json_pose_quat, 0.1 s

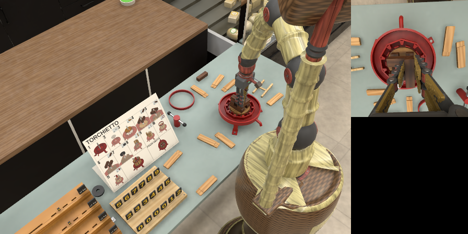R 451 -233 157, 0 0 -100, -7 100 0, 23. Base. Camera -259 725 1415, 52 -39 -76, -65 -76 -5
{"arm": {"position": [0.451, -0.233, 0.157], "rotation": [0.002, 0.036, -0.999, -0.002], "gripper": 0.023}, "base": [0.000, 0.000, 0.000]}

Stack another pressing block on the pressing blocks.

{"arm": {"position": [0.450, -0.232, 0.157], "rotation": [0.001, 0.037, -0.999, -0.001], "gripper": 0.038}}
